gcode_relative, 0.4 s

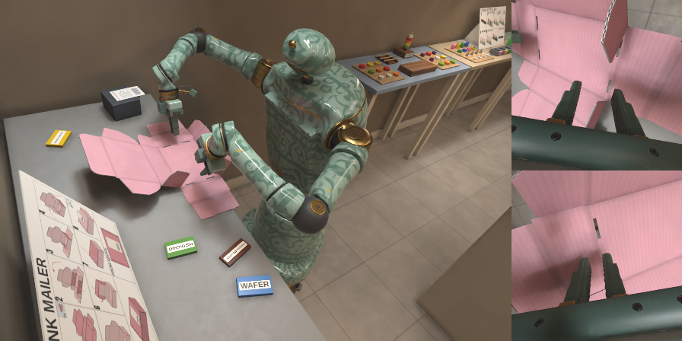R 499 -236 907, 1 30 -95, 2 95 30, 17. L 511 19 951, 7 -51 -86, 6 86 -51, 41. Base. Camera 845 704 1636, -47 -58 -67, -84 53 13

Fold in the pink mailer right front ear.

T1 G91 G1 X-27.3 Y-55.3 Z6.0 A14.2 B4.1 C0.2 S0.3
T2 G91 G1 X-7.1 Y-48.6 Z4.4 A10.6 B-0.3 C1.0 S74.2
